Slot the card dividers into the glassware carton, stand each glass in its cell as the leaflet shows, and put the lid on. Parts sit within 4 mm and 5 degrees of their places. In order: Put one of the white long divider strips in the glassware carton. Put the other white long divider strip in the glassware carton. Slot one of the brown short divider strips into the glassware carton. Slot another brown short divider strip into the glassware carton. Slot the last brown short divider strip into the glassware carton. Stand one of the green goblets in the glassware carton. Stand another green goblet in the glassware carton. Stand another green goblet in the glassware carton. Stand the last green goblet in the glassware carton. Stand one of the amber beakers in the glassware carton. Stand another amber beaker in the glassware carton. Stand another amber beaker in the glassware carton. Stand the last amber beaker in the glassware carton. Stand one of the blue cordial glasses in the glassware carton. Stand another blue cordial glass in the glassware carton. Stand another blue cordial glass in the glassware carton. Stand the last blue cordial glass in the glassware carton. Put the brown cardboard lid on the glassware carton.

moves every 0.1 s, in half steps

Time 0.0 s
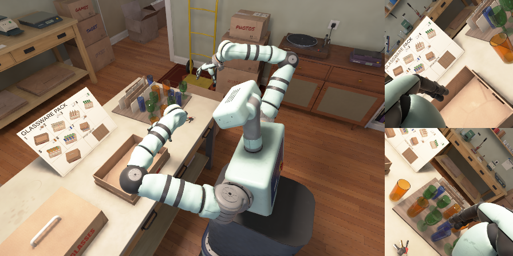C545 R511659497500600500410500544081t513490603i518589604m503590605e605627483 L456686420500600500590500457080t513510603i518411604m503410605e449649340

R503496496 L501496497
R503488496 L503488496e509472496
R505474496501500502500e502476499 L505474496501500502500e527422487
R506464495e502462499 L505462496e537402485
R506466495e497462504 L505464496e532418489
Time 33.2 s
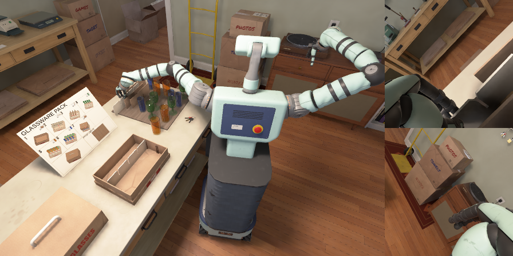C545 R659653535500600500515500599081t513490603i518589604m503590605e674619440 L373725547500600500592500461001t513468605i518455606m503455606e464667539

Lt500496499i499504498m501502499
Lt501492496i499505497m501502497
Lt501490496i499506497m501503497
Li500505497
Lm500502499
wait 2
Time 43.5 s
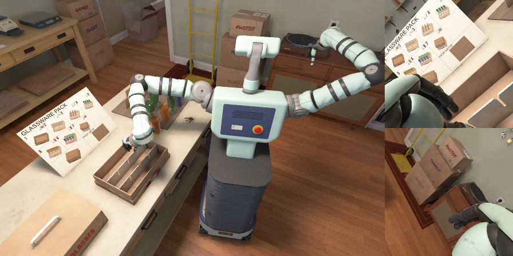C545 R659653535500600500515500599081t513490603i518589604m503590605e674619441 L418708418495600505593506463014t513474604i518447606m503448605e429648473

L487452595
L488456596499502498500
L487458599
L487462599
L487468599
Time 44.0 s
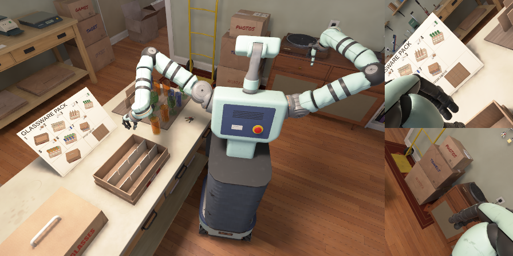C545 R659653535500600500515500599081t513490603i518589604m503590605e674619441 L414696448496600504593505462014t513474604i518447606m503448605e442627498

L485472600501502497500
L485476600
L486480602500502500500
L486484602500502500500
L486490602
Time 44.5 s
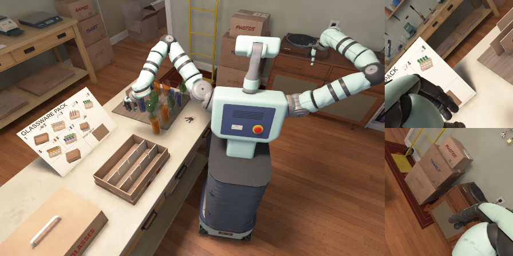C545 R659653535500600500515500599081t513490603i518589604m503590605e674619441 L411691474497600503592504461014t513474604i518447606m503448605e462621520

L484494603502502499500
L484500603
L486504602499502498500
L486508602
L486514602
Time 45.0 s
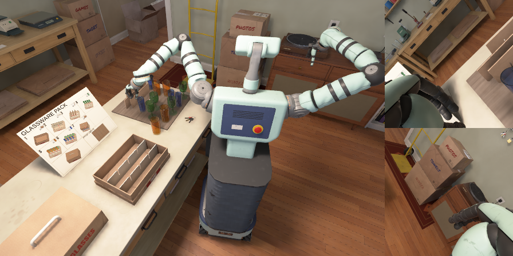C545 R659653535500600500515500599081t513490603i518589604m503590605e674619441 L406693506499600502592502460014t513474604i518447606m503448605e480625534

L486518602
L485522600
L485528598500502500500
L485532598
L486534597
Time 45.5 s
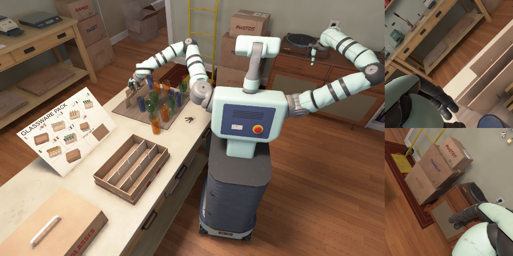C545 R659653535500600500515500599081t513490603i518589604m503590605e674619440 L403701535499600501592501460014t513474604i518447606m503448605e489634542

L485538594502500499500
L485542594
L487546588500502500500
L488550583e492544511
L489548565e488542508
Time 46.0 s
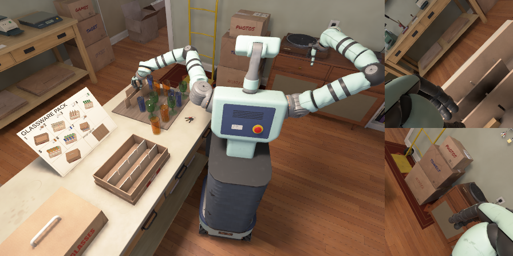C545 R659653535500600500515500599081t513490603i518589604m503590605e674619440 L399715560500600500591500459014t513474604i518447606m503448605e489647546

L492542539
L495528518
L497510504
hold
hold
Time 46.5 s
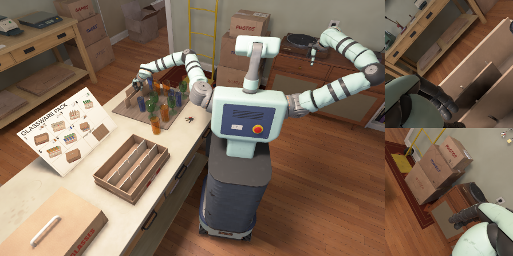C545 R659653535500600500515500599081t513490603i518589604m503590605e674619440 L398720564500600500591500459014t513474604i518447606m503448605e487653547

hold
hold
L499512498t500497500i500504500m500503500
L499526498t500495500i500506500m500505500
L501524497i500506500m500505500
L501514497t500495500i500507500m500505500
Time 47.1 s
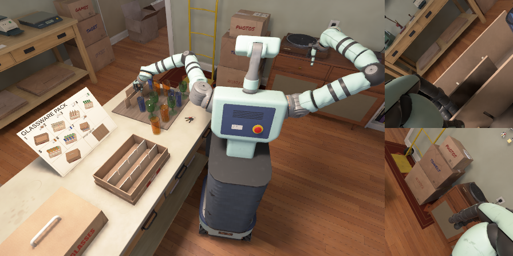C545 R659653535500600500515500599081t513490603i518589604m503590605e674619440 L398725564500600500591500459006t513470605i518452606m503452605e487656547

L499504498t500495500i500507500m500505500
Lt500495500m500505500
L501498497499500498500t500499500m500501500
Lt500494498i499504499m500500499
Lt501489495i499506497m500501498
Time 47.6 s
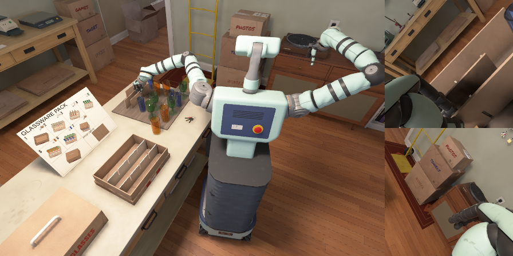C545 R659653535500600500515500599081t513490603i518589604m503590605e674619440 L398726564500600500591500459000t513469605i518457606m503455605e486656547

Lt501488495m500502498
Lt501488496i499508497m500504499
Lt501490497
hold
Li500509497
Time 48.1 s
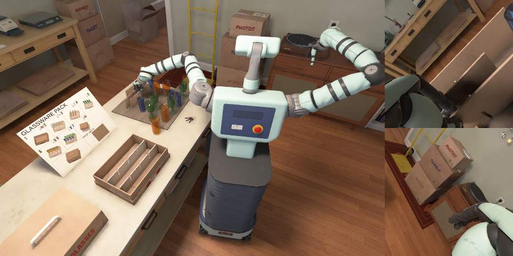C545 R659653535500600500515500599081t513490603i518589604m503590605e674619440 L398726564500600500591500459000t512467604i517456606m503456605e486656547

L501494497
L500480496
L500460491500498500500
L503436479500494500500
L505416464500490500500
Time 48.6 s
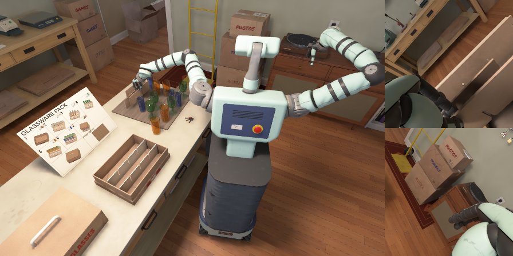C545 R658653535500600500515500599081t513490603i518589604m503590605e674619440 L398720562500600500592500460000t513468605i518458606m503456605e488651546

L506410451500486500500
L506410442500484500500t501488496i499506498e516444488
L507418435500482500500e516444486
L507430426499478498500
L509454412499474498500
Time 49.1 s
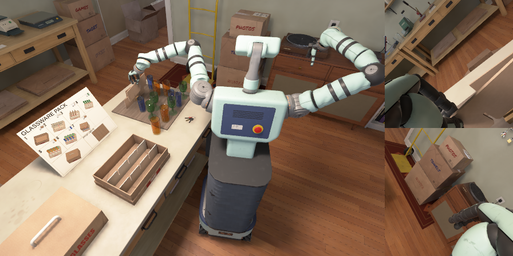C545 R659653535500600500515500599081t513490603i518589604m503590605e674619440 L400695546500600501597500476000t512468605i518458606m503456605e493636543

L510478400498472501500
L510490396498470501500
L511494393497468499500
L510496391497470499500
L510498391499470498500
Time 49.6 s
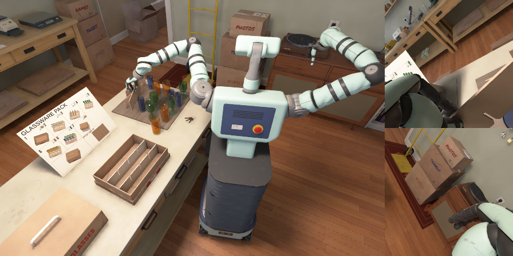C545 R659653535500600500515500599081t513490603i518589604m503590605e674619441 L403692518500600501600500504000t512468605i518458606m503456605e492633542

L511498393500468500500
L511500393498468501500e472496491
L510502391497468499500
L511504393497470499500
L511506393497470499500
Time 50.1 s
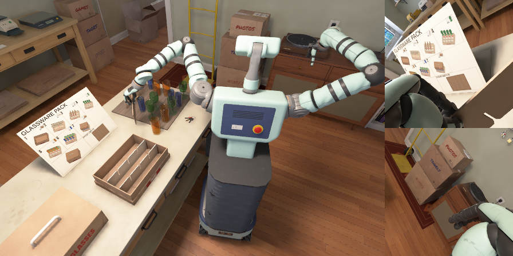C545 R659653535500600500515500599081t513490603i518589604m503590605e674619441 L407693489500600501595500533000t512468605i518458606m503456605e483631539

L510506391500468500500
L510504391500468500500
L509504394497470499500
L512504395497470499500
L512504395498470501500
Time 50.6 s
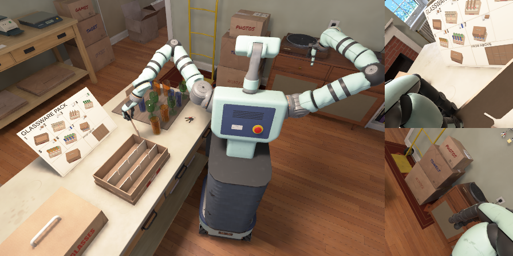C545 R659653535500600500515500599081t513490603i518589604m503590605e674619441 L410695460500600501581499559000t512468605i518458606m503456605e465632531

L511504393498470501500
L511506393498468501500t502488496m501504498
L510506396500468500500
L510504396500470500500
L511506397498472501500
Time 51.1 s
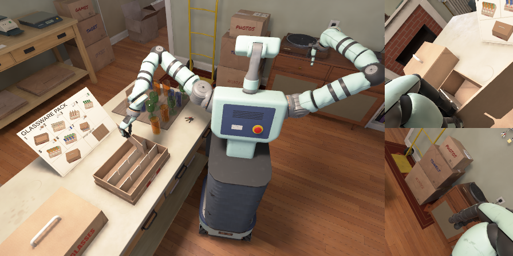C545 R659653535500600500515500599081t513490603i518589604m503590605e674619441 L413697431500600501561499580000t513468605i518458606m504456605e447634514

L510508404498472501500
L508514428498478501500
L504518452498486501500
L502510477
L501502493
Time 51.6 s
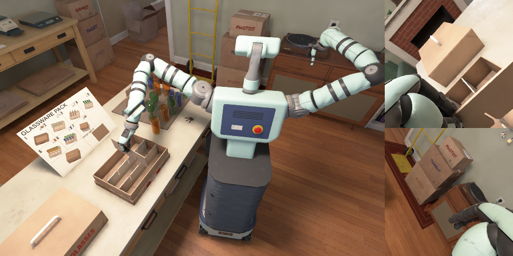C545 R659653535500600500515500599081t513490603i518589604m503590605e674619441 L415701414500600501546499589000t513468605i518458606m504456605e438637502

hold
hold
L499504498496490500500
L497512499490484498500
L496516500491490495500
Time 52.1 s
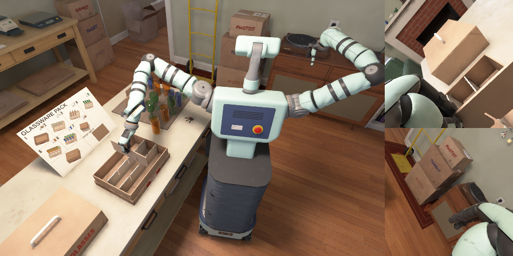C545 R659653535500600500515500599081t513490603i518589604m503590605e674619441 L414702414500600497540503591000t513468605i518458606m504456605e439637503

L496518500495496494500t503488496i499505498m500504497
L497522499496498495500
L499522498498500496500
L497514499
L497506499
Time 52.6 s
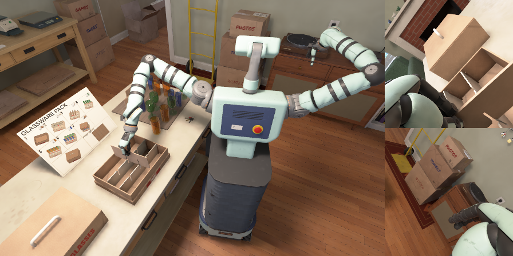C545 R659653535500600500515500599081t513490603i518589604m503590605e674619441 L414708414504600494539504592000t513468605i518458605m504456604e438638503

L502508499502500504500
L505516497503500505500
L505528496503500505500
L505532496503500505500
L505522496
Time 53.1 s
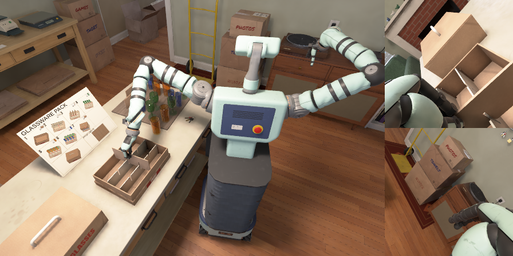C545 R659653535500600500515500599081t513490603i518589604m503590605e674619441 L414714414500600496539504592000t513468605i518458605m504456604e437639500

hold
hold
hold
L503500496508504503500
L504502494514508507500
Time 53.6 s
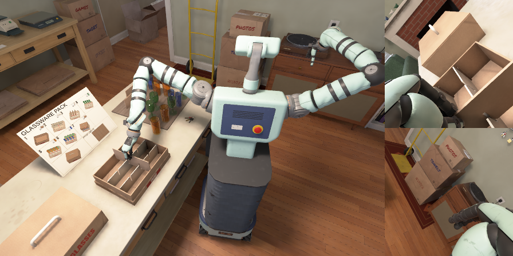C545 R659653535500600500515500599081t513490603i518589604m503590605e674619441 L415716414499600498540502592000t513468605i518458605m504456604e436640499

L502504495
L501506497503502501500
L502512499
L502520499
L499528498
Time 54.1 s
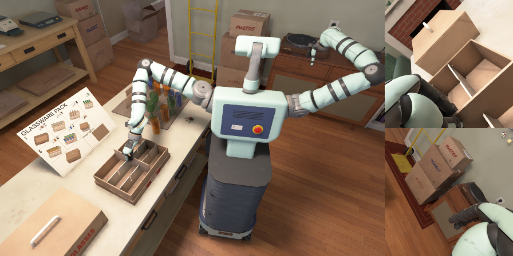C545 R659653535500600500515500599081t513490603i518589604m503590605e674619441 L415719414497600502542499591000t513468605i518458605m504456604e434641496

L501532497
L501530497t502487495m500503499
L499522498
L501516497
L502510499
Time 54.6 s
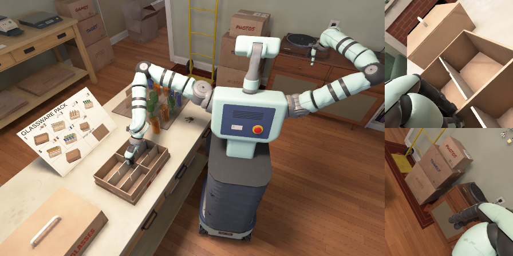C545 R659653535500600500515500599081t513490603i518589604m503590605e674619441 L415727413497600502542499591000t513468605i518457606m504456605e433642492

L499504498
hold
hold
hold
Lt501493498i500503499m500502499
Lt500501500i500499500m500501500
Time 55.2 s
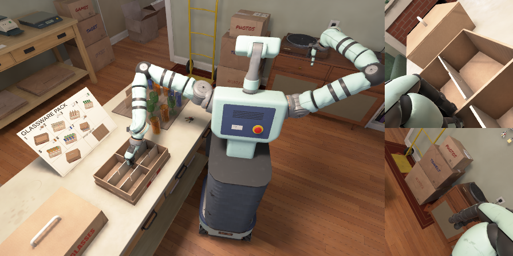C545 R659653535500600500515500599081t513490603i518589604m503590605e674619441 L415727413497600502542499591000t513468605i518458606m504456605e433643492

Lm500499500
Lt500501500i500498501m500498500
Lt500501500i500496501m500497500
Lt500502499i500495501m500496500
Lt500506499i500488500m500493500
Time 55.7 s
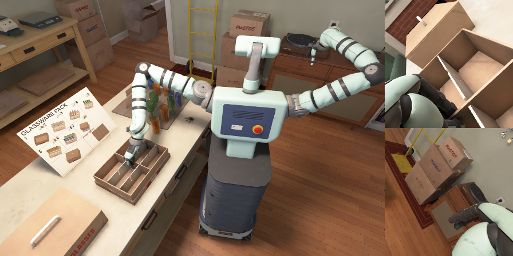C545 R659653535500600500515500599081t513490603i518589604m503590605e674619441 L415728413497600502542499591004t513472605i518456606m504453605e433643492

L502498499i500485500
Lt500503500i500492499
Lt500499500
L500488500i500502499
L499470503500502500500
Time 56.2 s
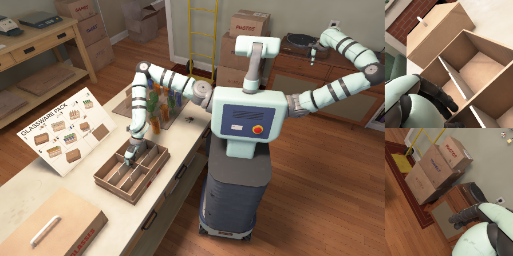C545 R659653535500600500515500599081t513490603i518589604m503590605e674619441 L415726414497600502542499591014t513474604i518447605m504448605e433642492

L494448516500506500500i500501500
L491432537500512500500
L489428561500520500500
L485432576500524500500
L481438582500528500500
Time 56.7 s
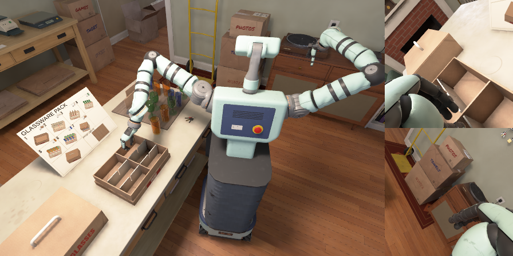C545 R659653535500600500515500599081t513490603i518589604m503590605e674619441 L411708429497600502557500582014t513474604i518447605m504448605e442636508

L479442585501530497500
L478448588501532497500
L477452593502534499500
L478456594500532500500
L477462597500532500500
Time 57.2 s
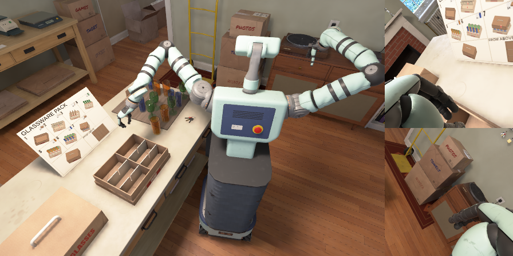C545 R659653535500600500515500599081t513490603i518589604m503590605e674619441 L405695455499600501579500562014t513474604i518447605m504448605e459630525

L476468600502534499500
L476474600502534499500
L476482600500532500500
L477488602500532500500
L475494602502532499500
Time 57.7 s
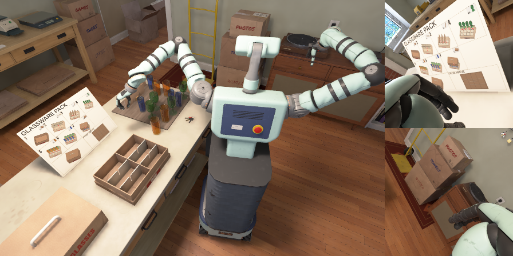C545 R659653535500600500515500599081t513490603i518589604m503590605e674619441 L399691483500600501594500534014t513474604i518447605m504448605e474629534

L475502602502534499500
L475508601500534500500
L475514601501532502500
L476522600503532501500
L477528597502532499500
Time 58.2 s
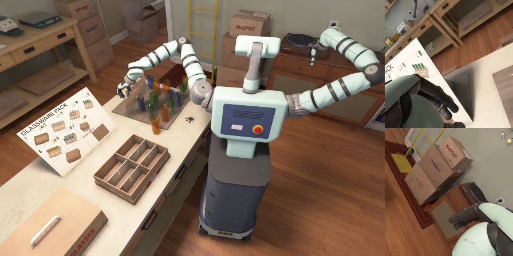C545 R659653535500600500515500599081t513490603i518589604m503590605e674619441 L393694509500600500600500507014t513474604i518447605m504448605e480631538

L477534595500532500500
L476540593501534502500
L477544591503534501500
L478550590503532501500e480530505
L480554585503530501500e477536502
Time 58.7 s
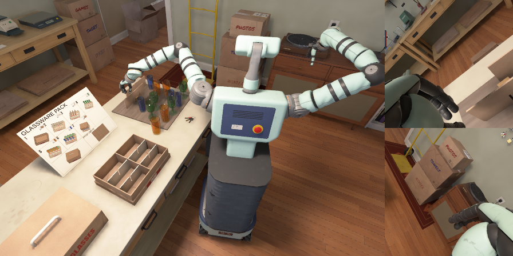C545 R659653535500600500515500599081t513490603i518589604m503590605e674619440 L387708538501600500596499473014t513474604i518447605m504448605e477639540

L480556580503528501500e476546505
L483554563501522502500e478546504
L488546541501514502500e481538502
L494528520503506501500e487526502
L498510505503502501500e494512501
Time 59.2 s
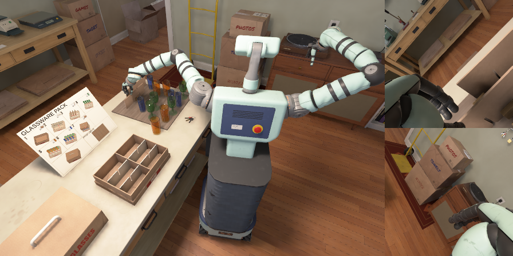C545 R658653535500600500515500599081t513490603i518589604m503590605e674619440 L384720551501600499591499459014t513474604i518447605m504448605e472649541

Le500502500
hold
hold
L498514496t500496500i500505500m500504500
L496528497
